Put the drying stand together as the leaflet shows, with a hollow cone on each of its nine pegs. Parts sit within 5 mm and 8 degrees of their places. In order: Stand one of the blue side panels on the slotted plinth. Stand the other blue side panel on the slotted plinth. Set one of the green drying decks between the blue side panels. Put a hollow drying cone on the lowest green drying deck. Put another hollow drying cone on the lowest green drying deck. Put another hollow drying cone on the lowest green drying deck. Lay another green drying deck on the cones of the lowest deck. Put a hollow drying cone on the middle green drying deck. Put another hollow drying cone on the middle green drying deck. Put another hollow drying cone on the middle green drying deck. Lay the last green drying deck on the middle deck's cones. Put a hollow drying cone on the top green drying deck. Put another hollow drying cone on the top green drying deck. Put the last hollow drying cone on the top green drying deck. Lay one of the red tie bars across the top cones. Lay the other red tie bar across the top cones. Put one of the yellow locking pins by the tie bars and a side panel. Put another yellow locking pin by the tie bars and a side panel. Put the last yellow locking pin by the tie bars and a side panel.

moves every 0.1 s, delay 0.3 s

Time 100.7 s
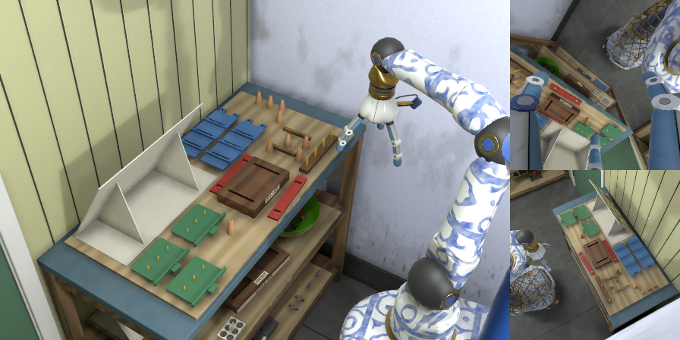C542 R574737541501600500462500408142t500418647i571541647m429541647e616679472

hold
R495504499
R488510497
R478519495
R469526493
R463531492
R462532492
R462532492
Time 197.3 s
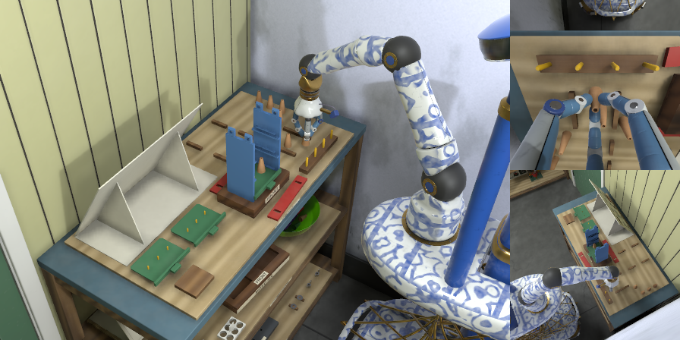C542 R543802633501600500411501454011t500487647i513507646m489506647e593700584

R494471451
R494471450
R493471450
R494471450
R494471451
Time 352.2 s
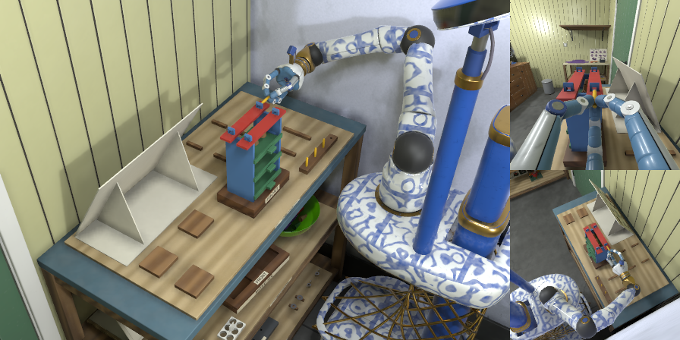C542 R512753615445505416429550549003t500490646i508505646m492504646e618723641

R497499495
R498500496
R499500498501500500500
hold
hold
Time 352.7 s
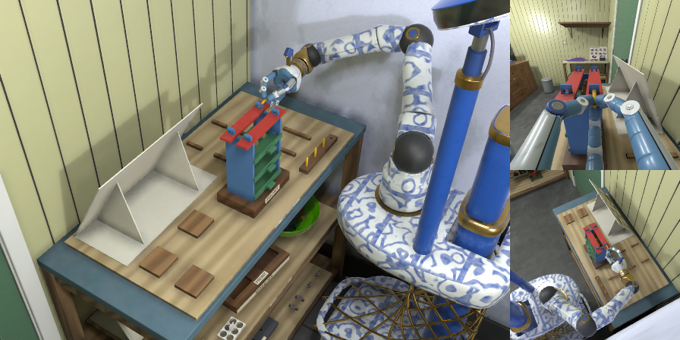C542 R510753613445506416429550550003t500490646i508504646m492504646e617722640

hold
Rt500504498i495497497m505497497
Rt500499500i499500500m501500500
Ri501500500m499500500
Rt500499500i501501500m499501500
Rt500498500i502501500m498501500
Rt500497500i502501500m498502500
Rt500497500i503502500m497502500
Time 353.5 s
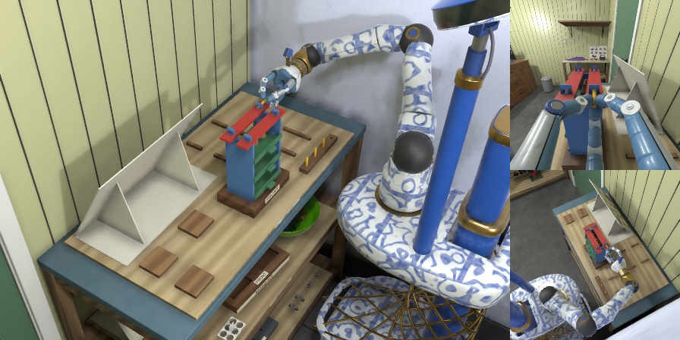C542 R510753612445507416429550550005t500488646i509505647m491505647e617722640

hold
hold
hold
R502499502501500499500i501500500m499501500
R504497505505500497500
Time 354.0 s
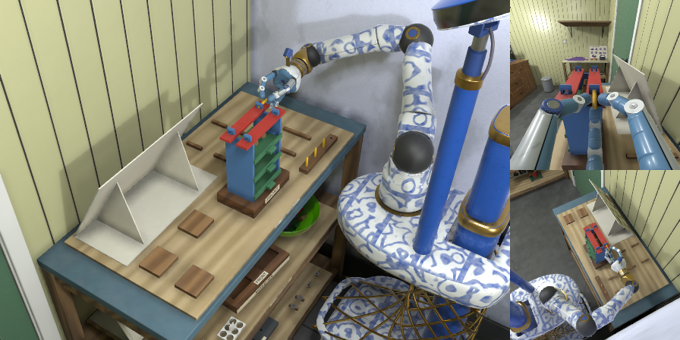C542 R510753612445507416429550550013t500485646i513507647m488507646e617722640

R505495507510500493500i501501500m499501500
R505493507515499490500t500499500e493467476
R503491504520499487500m499500500
R501489500522500486500m499500500
R499489497521500486500
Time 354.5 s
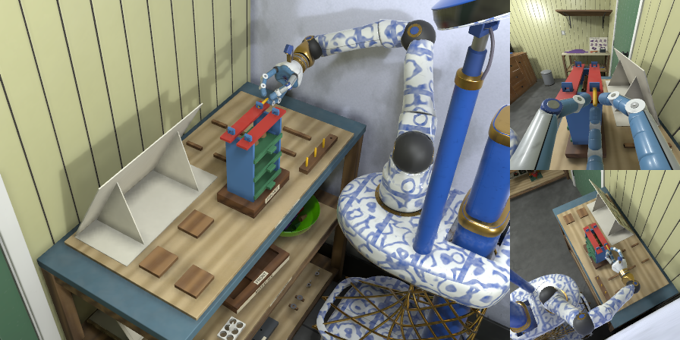C542 R512752615447522418433549556015t500485646i514508647m487508647e616713634

R497491496519500487500
R495494494516500490500
R495497492510500494500
R495499492505500497500
R495500492
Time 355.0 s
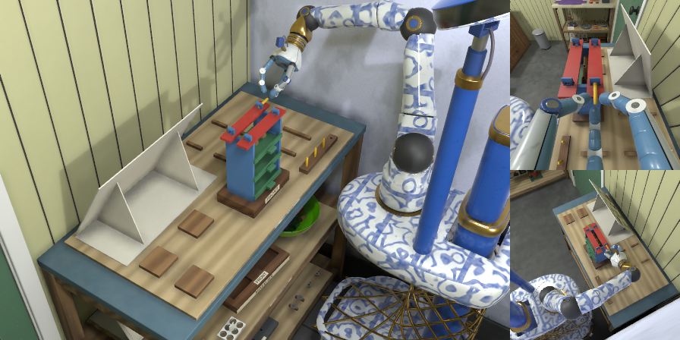C542 R512749614457560433444540572016t500484646i514508647m486508647e609697618

R495500493
R496499493
R496500494
R497500495
R498500497
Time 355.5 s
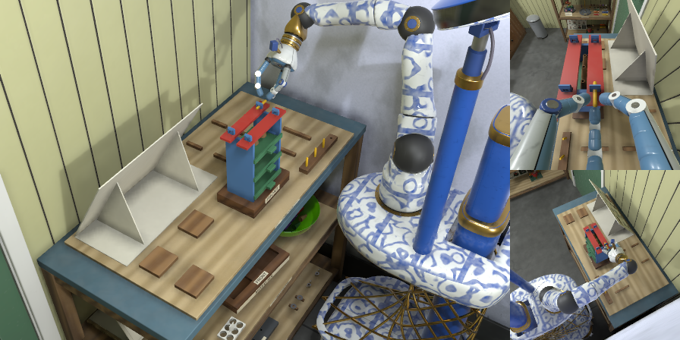C542 R509749611458564436445539574016t500484646i514508647m486508647e607695615

hold
hold
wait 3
R501498501501500500500
R504496502502501501500
R506494503504501502500
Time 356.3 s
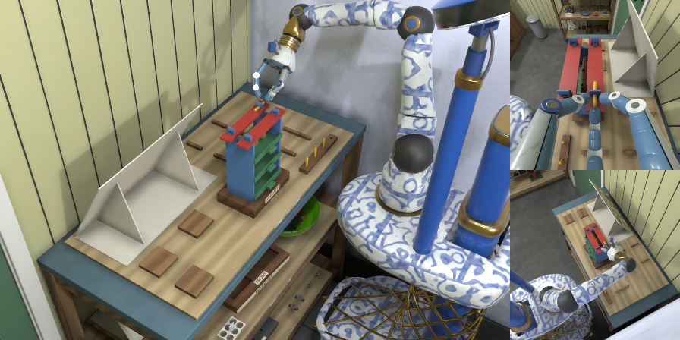C542 R508749609458564435445539574016t500484646i514508647m486508647e607695614

R508493504505502502500e511495491
R509492505506502502500e514496491
R511491506507503503500e516495489
R512491506508503503500e517493485
R513491506510503502500e516492482
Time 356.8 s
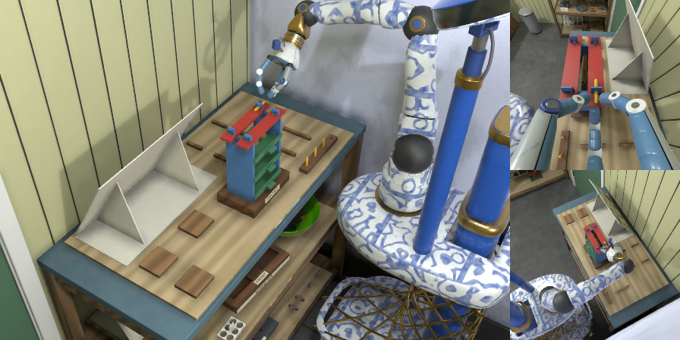C542 R511747611455567440446533577016t500484646i514508647m486508647e609693611

R513493506511503501500e515492479
R514495506512504500500e514491476
R514498506513504499500e511491474
R514501507514503498500e508492472
R513505507514503497500e504492471
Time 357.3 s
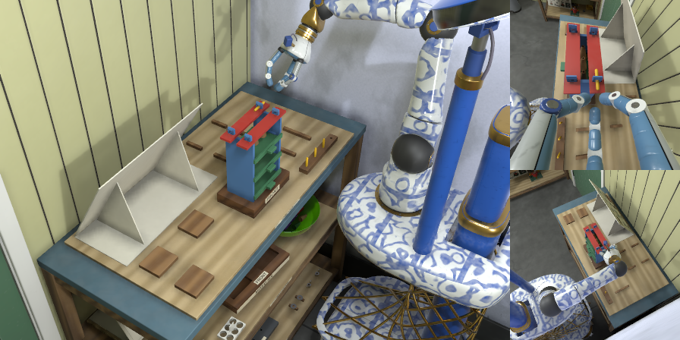C542 R518743615449575458450515586016t500484646i514508647m486508647e620688600

R513510507514503495500e500492470
R513515508514503493500e495492470
R513519509514503492500e491494472
R513523510512503490500e487495475
R514527511511503489500e483495479
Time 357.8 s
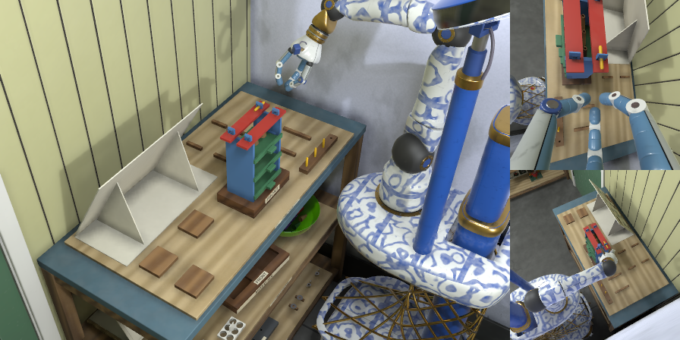C542 R524746619452585479455497589016t500484646i514508647m486508647e622685588

R514531513510502489500e480496483
R516533513508502488500e479497487
R518535513506502488500e479499492
R519536512505501488500e479500496
R521536510504500488500e480500500
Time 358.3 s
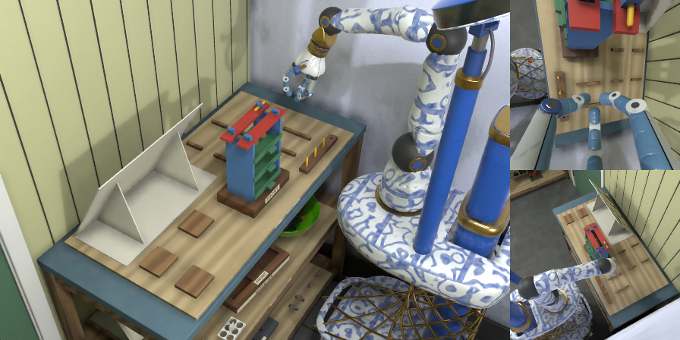C542 R532760625467594499457486589016t500484646i514508647m486508647e615682576

R521534509502501489500
R521533507500501491500
R521532506499500491500
R519529504499499492500
R518525502499499494500e492502511
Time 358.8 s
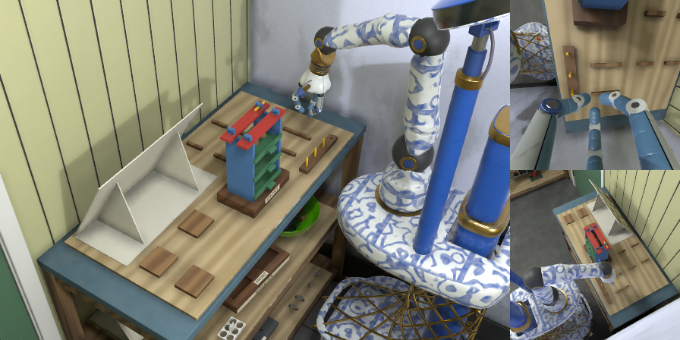C542 R543779631487599505456490589016t500484646i514508647m486508647e604682574

R516522501498500495500e497502512
R516520500498500496500e497502512
R512516499498500497500e498502509
R509512499498500498500e498501508
R508509499498500498500e499502507
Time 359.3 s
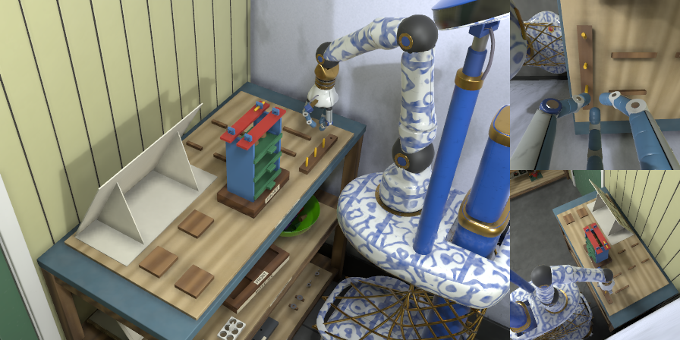C542 R553793632498600501455498589016t500484646i514508647m486508647e599683580

R505506499
R503503499
R501501500
hold
hold
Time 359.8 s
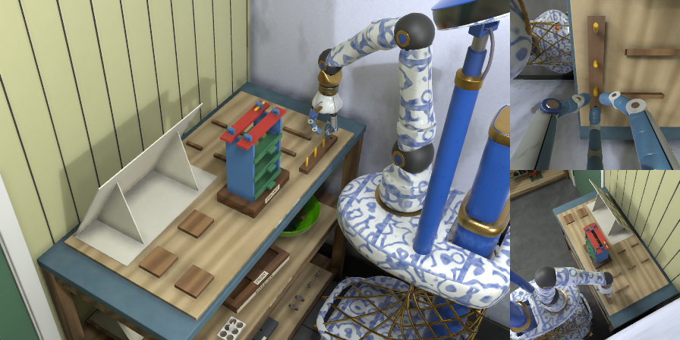C542 R557798631501600499454502589016t500484646i514508647m486508647e598684583

R500502501t500499500i501500500
R500504501
R500505502500500501500
R500505502
R500503501
hold
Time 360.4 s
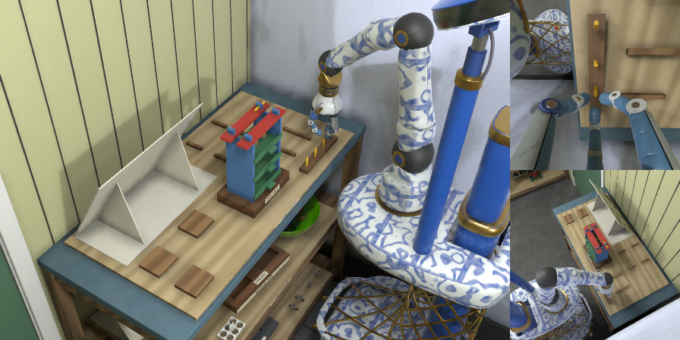C542 R557799632501600499454502589017t500483646i515508647m486508647e597684585

hold
R500503500
R500507500
R500512501
R500514501
R500513500
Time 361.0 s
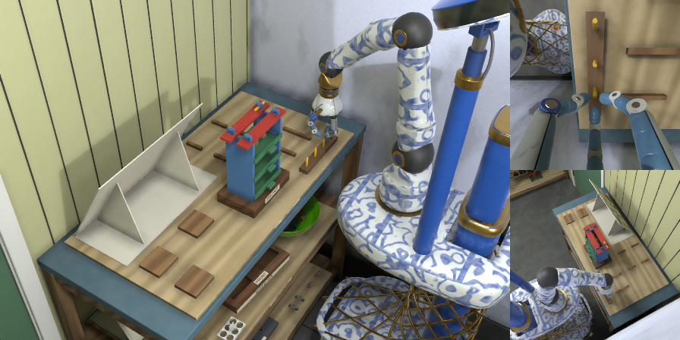C542 R557801632500600499454501589018t500483646i515508647m486508647e596685586

R500510500
R500505500
hold
hold
Rt500502500i497499500m502499500
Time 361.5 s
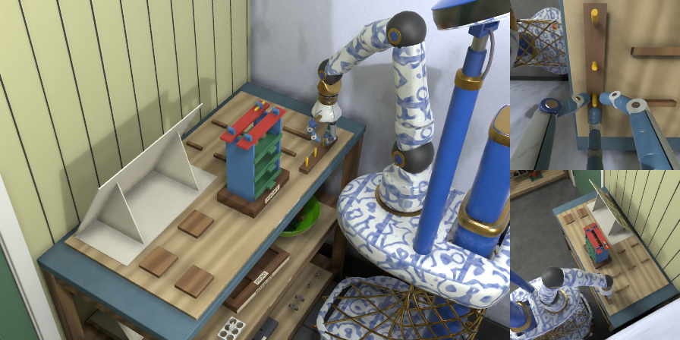C542 R557807632501600499454501589018t500483646i515508647m486508647e594686589

Rt500504500i495498500m504498500
Rt500504500m504498500
Rt500504500i495497500m504498500
Rt500504500i495497500m504497500
Rt500504500i495497500m504497500
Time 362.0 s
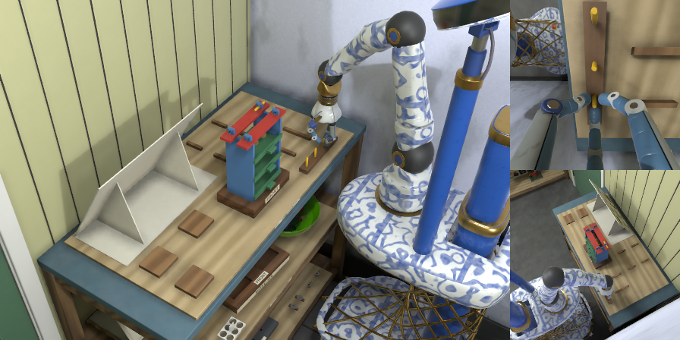C542 R557807632500600499454501589011t500486646i511507647m489507647e594686590

Rt500501500i499499499m501499499
Rt500503498i495497497m505497497
Rt500506496i491495494m509495494
Rt500509495i488493493m511494493
Rt500508496
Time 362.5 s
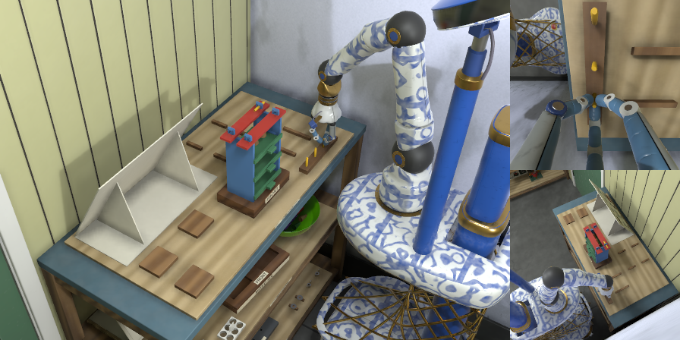C542 R557807632500600499454501589005t500489647i508505647m491505647e594686590

R500497500i490494493
R500493500
R500488500
R500484499499500501500
R496478498494500504500
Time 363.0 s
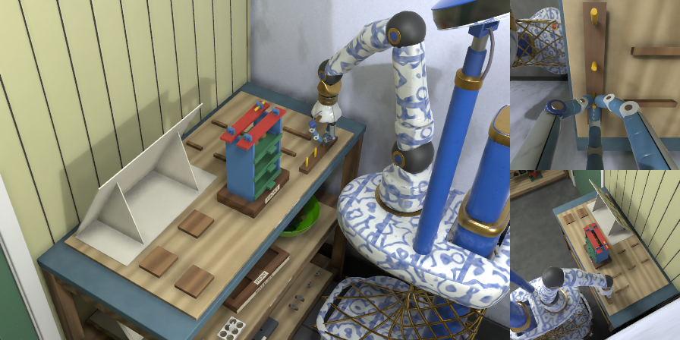C542 R557806632500600499454501589003t500490646i507504646m492504646e594686589

R492472496487500508500
R487465493479500513500
R483461491475500516500
R480459491472500518500
R480459491471500518500
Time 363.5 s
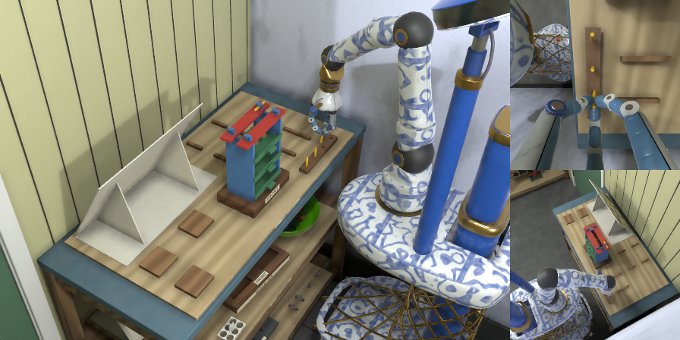C542 R555795630492599487454508589003t500490646i507504646m492504646e598684586

R480459491471500519500
R481459489471500519500
R481460489471500519500i491493495m509494495
R480462489471500518500
R479465489471500519500
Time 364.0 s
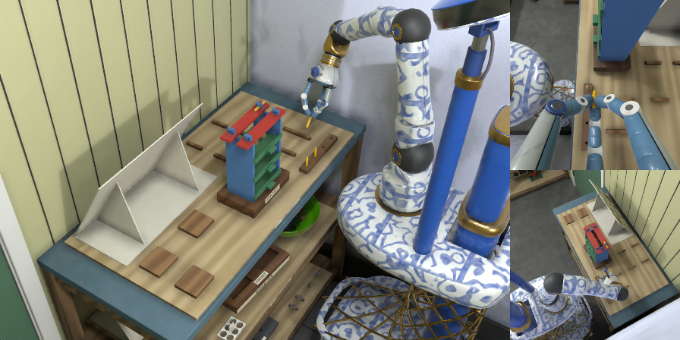C542 R544773624464575444448534579002t500489646i506504645m493505646e598686594

R480469489471500519500
R480479488472500518500
R481490488474500517500
R483498486482500512500
R486502485491500506500i493493495m508492495
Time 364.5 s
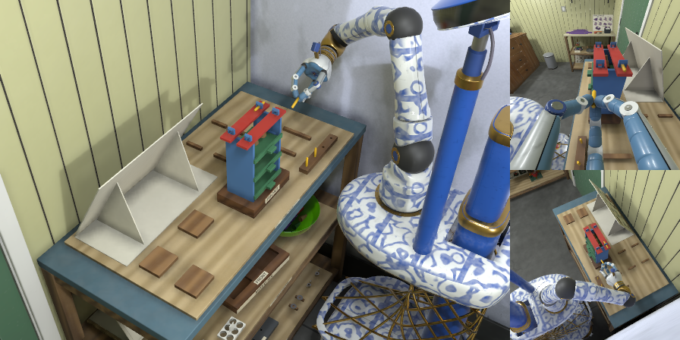C542 R533754618448527419435549558002t500489646i506504646m493505646e597691606

R490503486
R494504490500500499500
R497502495
hold
hold
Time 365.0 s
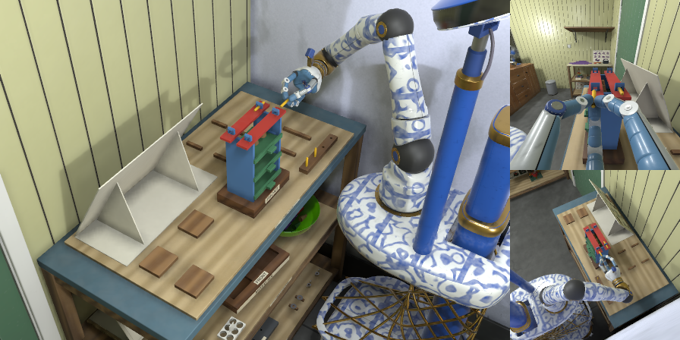C542 R525752611446502416428551547002t500489646i507504646m493504646e593696613

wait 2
R499500499
R497501498
R495502497
R495502496t500510495m507492494
R496501495
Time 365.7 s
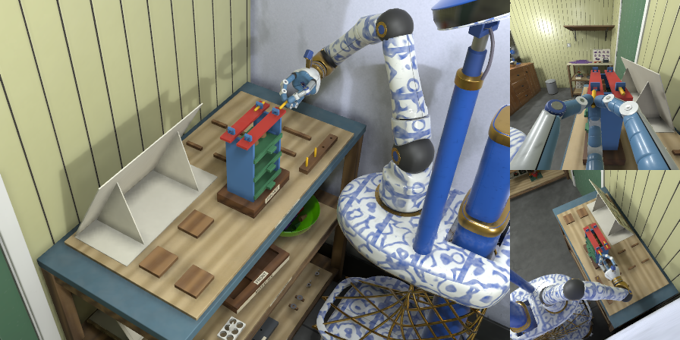C542 R524753609446503416428551548002t500489646i507504646m493504646e592696613

R496501494
R496500494501500500500
R496499495501500499500
R497499496501500499500
R498499497i494494496m507492495
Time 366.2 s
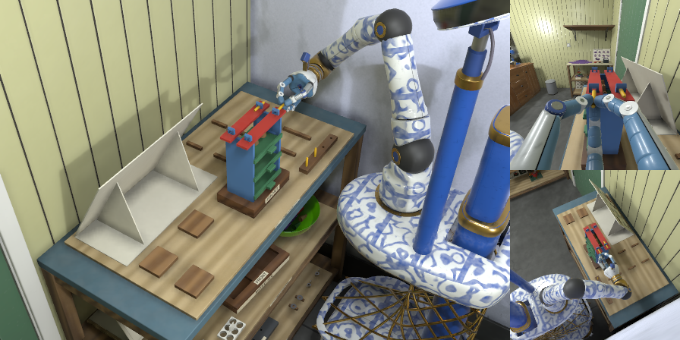C542 R522754607446503416428551548002t500489646i507504646m492504646e592696612

R499500499501500500500
R500500500
hold
hold
Rt500505498i497497498m504496498
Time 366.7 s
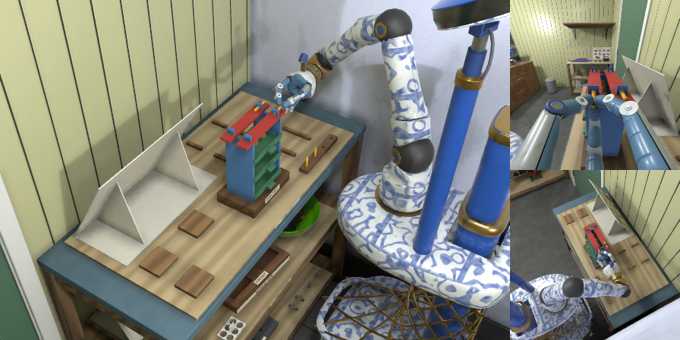C542 R521754606446505416429551548003t500489646i507504646m492504646e591695611

Rt500499500i499500500m501500500
Ri501500500m499500500
Rt500499500i502501500m499501500
Rt500499499m498501499
Rt500498500i503501500m497501500
Rt500496500i503502500m496502500
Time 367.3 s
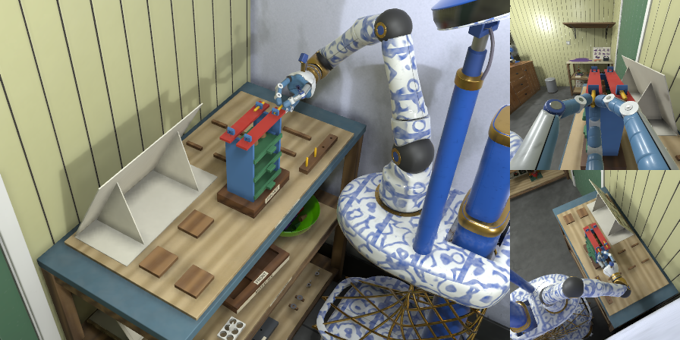C542 R521754606446505416429551548006t500487647i508504646m491505647e591695611

Rt500498500
hold
hold
R501499501502500499500i502501500
R504498504505500497500
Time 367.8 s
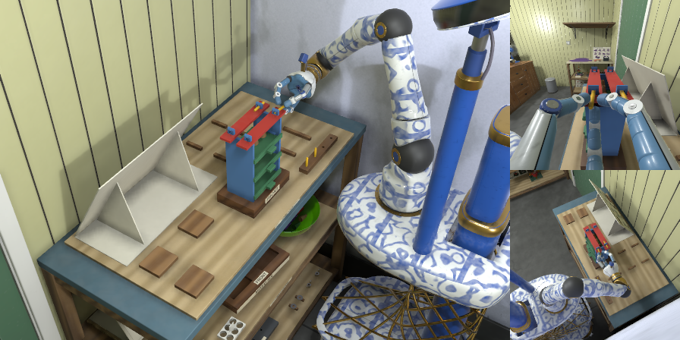C542 R521754606446505416429551548013t500483647i511506646m487507646e591695611

R506496506510500494500i502501500m499501500
R507494506516501490500i502501500
R505491504520501487500
R502489501522500486500
R499489498522500486500
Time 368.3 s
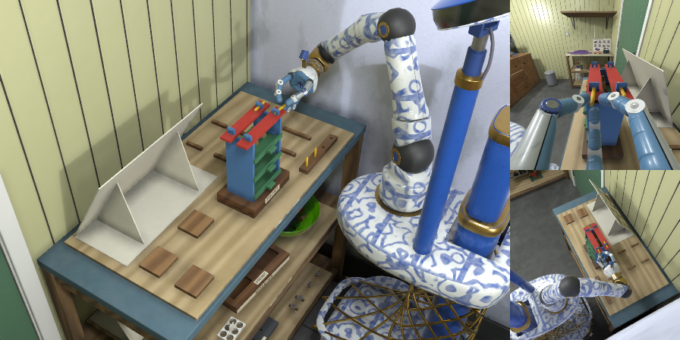C542 R523753608447521418433550556016t500484647i513508646m486508646e594691605

R497491496520500487500
R496493494515500490500
R495497493510500493500
R495499492506500496500
R495499492
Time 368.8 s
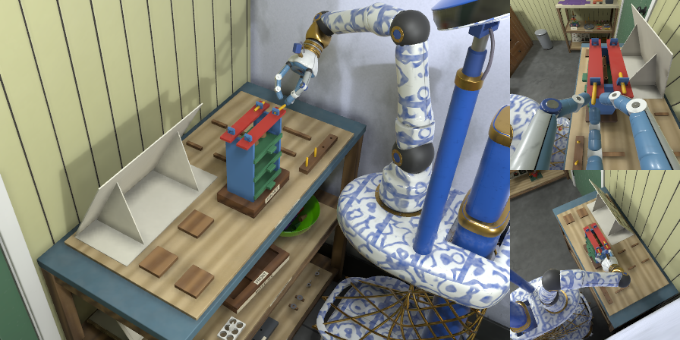C542 R523750608455557431443542571017t500484647i514508646m486508646e597686591

R496500493
R495500493
R496500493
R497500494
R498500497
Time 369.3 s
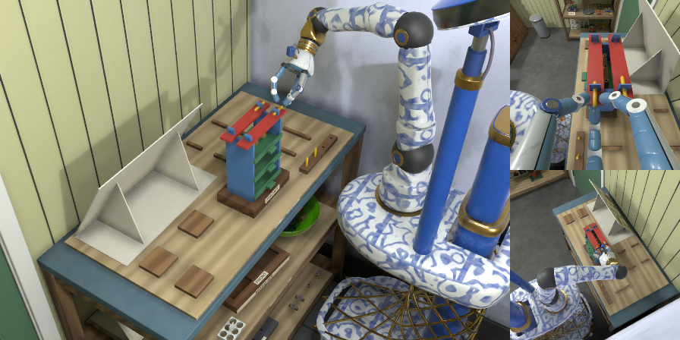C542 R521749604458564435445539574017t500484647i514508646m486508646e598684586

hold
hold
hold
R502495503501500499500
R505489508504500498500
R510481515510499494500
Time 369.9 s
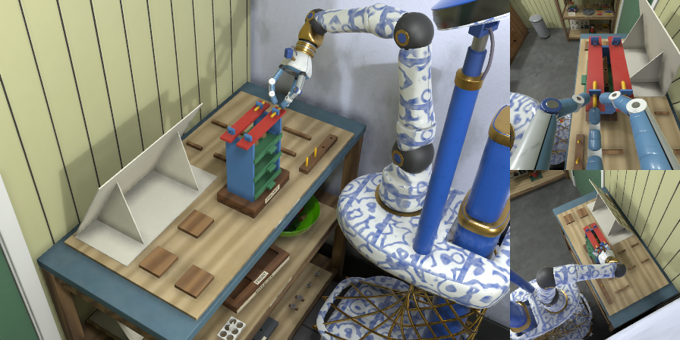C542 R520749602458564435445539574017t500484647i514508646m486508646e598684585

R516478521515498491500
R524490526514495493500
R532505530511492496500
R537516532509490498500
R538521531508489499500
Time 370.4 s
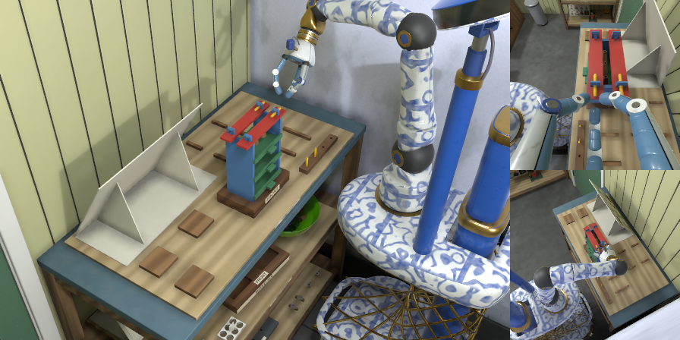C542 R524743608464574443447534578017t500484647i514508646m486508646e599684583

R539522530508489499500
R539522531508489499500
R539522531508489499500
R539523531508489499500
R539523532508489499500
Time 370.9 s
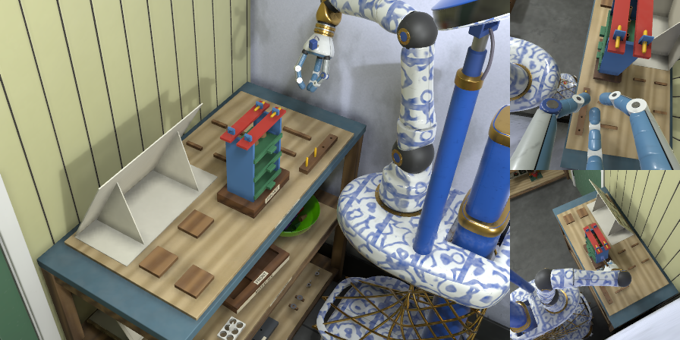C542 R544751625476585452434522572017t500484647i514508646m486508646e600684586

R539522532508489499500
R539522531508490499500
R538522530508490498500
R531518525506491499500
R523513518505493499500
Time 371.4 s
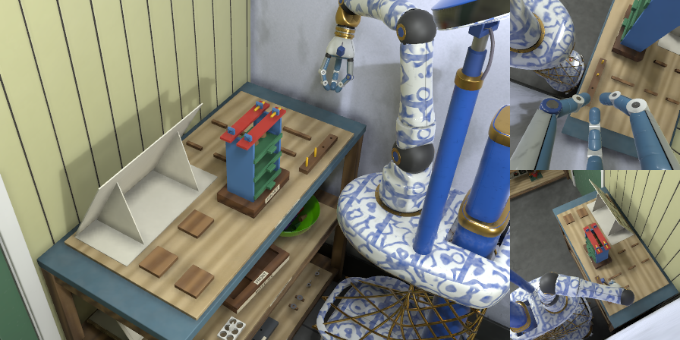C542 R563762640484590459422514561017t500484647i514508646m486508646e601685591

R513507510
hold
hold
hold
hold
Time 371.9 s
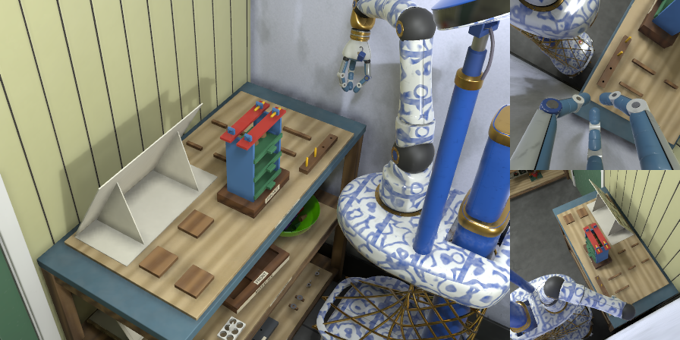C542 R577770651489593466415509552017t500484647i514508646m486508646e602687597

B500503500
B500508500
R500500499 B499515500
B498522500
R500500499 B498528500
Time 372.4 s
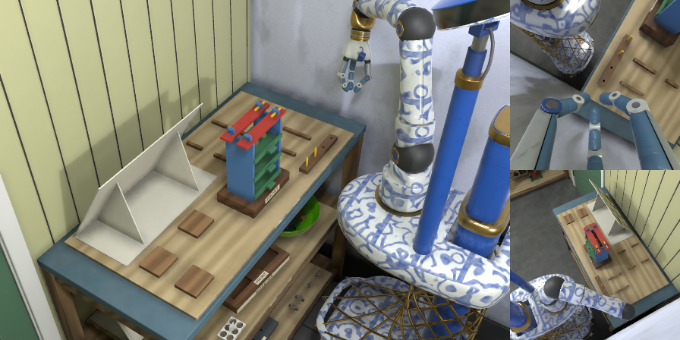C542 R577770651490594466415509552017t500484647i514508646m486508646e602687596

B498533500
B498538500
B497543500
B496547500
B496551500
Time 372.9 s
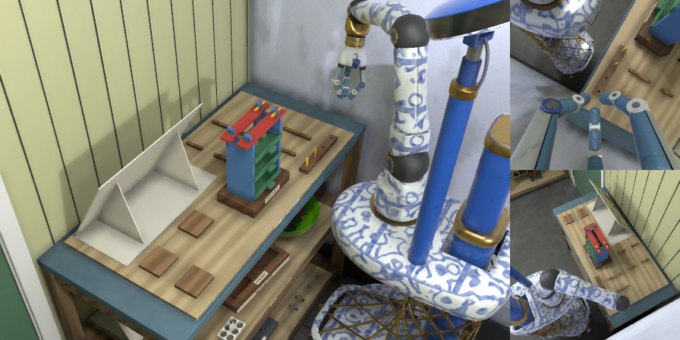C542 R571770640490594466415509552017t500484647i514508646m486508646e596687586

B497553500
B496556500
B496557500
B496559500
B496558500
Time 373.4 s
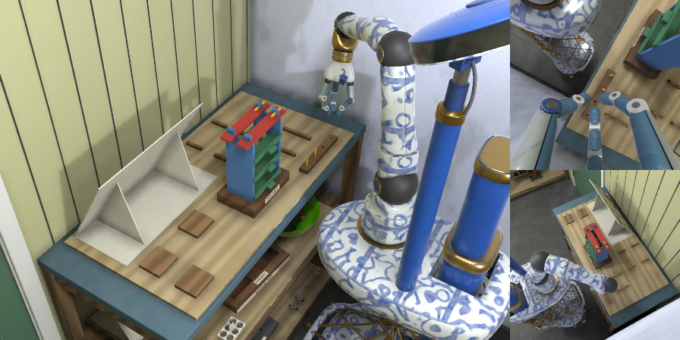C542 R559770619490594466415509552017t500484647i514508646m486508646e584687564

B496557500
B496555500
B496552500
B496550500
B497546500
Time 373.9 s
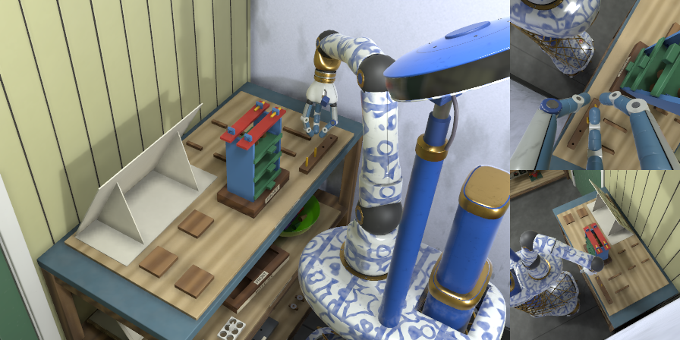C542 R544770592490594466415509552017t500484647i514508646m486508646e569687538

B497542500
B498536500
B498532500
B498526500
B498520500
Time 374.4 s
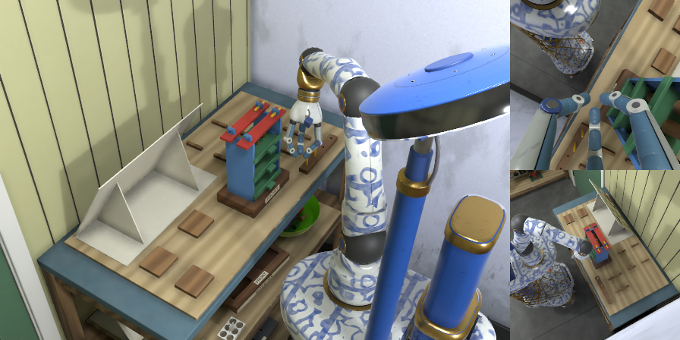C542 R532770570490594466415509552017t500484647i514508646m486508646e557687516

B499513500
hold
hold
hold
hold
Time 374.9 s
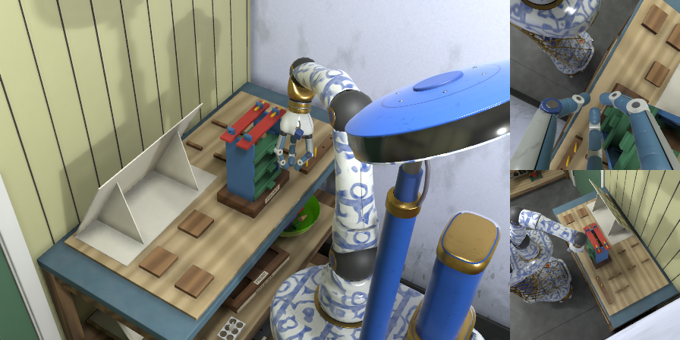C542 R526770559490594466415509552017t500484647i514508646m486508646e551687505

hold
hold
R505504508501498500500
R510509517503496500500
R516515528505493500500
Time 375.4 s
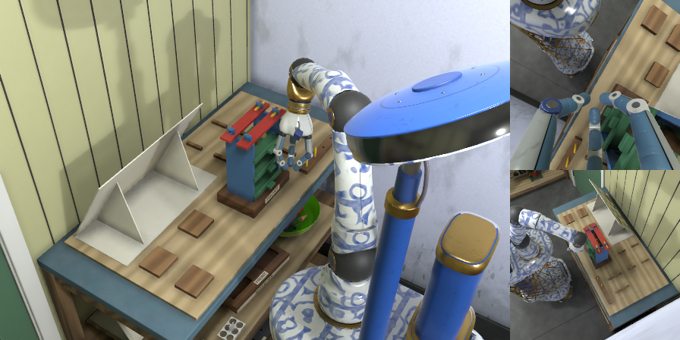C542 R526770559490594466415509552017t500484647i514508646m486508646e551687505

R519519534507491499500
R522521538507490499500
R522520538508490500500
R521520539508490500500
R520520539508490499500
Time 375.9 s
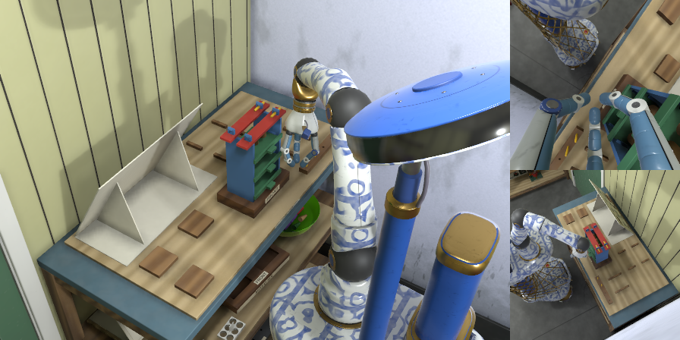C542 R532776570493595471411507544017t500484647i514508646m486508646e551690512

R516521541508490499500
R513521543508490499500
R510520544508490500500
R510520544508490500500
R510520544508490500500
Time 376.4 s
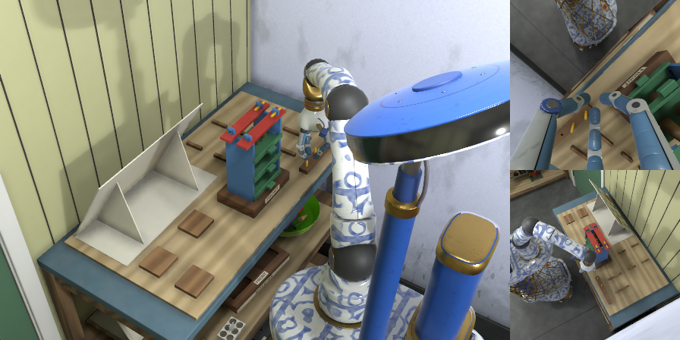C542 R542787590498598482404503528017t500484647i514508646m486508646e552697525

R509519542508491499500
R507516535507492499500
R505512526506494500500
R503506514
hold
